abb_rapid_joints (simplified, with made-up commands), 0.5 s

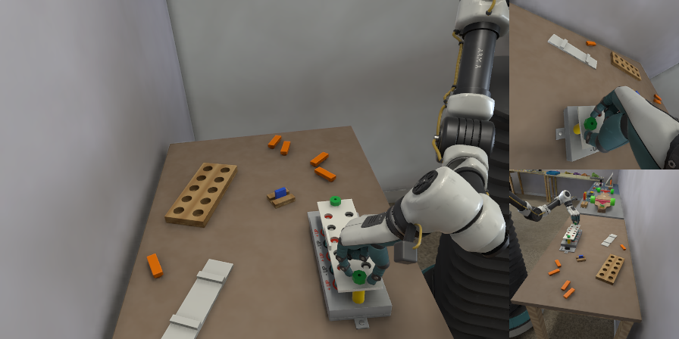R joints 38 4 65 -35 -107 93, 521 -375 100, 1 -1 -100, -26 -96 1, 14, tips 13 26 124, 15 67 126, 7 45 63, -11 43 56, -22 41 51. Torso joints 376. Base. Camera 1037 -339 667, -77 -32 -55, -31 94 -10
MoveAbsJ [38.5,4.2,65.0,-35.4,-107.4,93.3], v10, fine, tool0;
g_MoveTo 14.3;
Set_thumb [13.0,26.3,124.4];
Set_index [15.2,66.5,125.9];
Set_middle [6.8,44.5,62.8];
Set_ring [-10.5,42.9,56.2];
Set_little [-22.1,41.5,50.8];
Set_torso [375.8];
Set_base [0.0,0.0,0.0];

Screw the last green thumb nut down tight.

MoveAbsJ [41.2,3.1,60.2,-35.5,-106.1,94.8], v40, fine, tool0;
g_MoveTo 18.3;
Set_thumb [15.0,23.3,124.3];
Set_index [15.2,70.0,125.5];
Set_middle [6.2,43.8,73.3];
Set_ring [-10.5,40.8,64.5];
Set_little [-20.7,37.7,57.4];
Set_base [0.0,0.1,0.0];
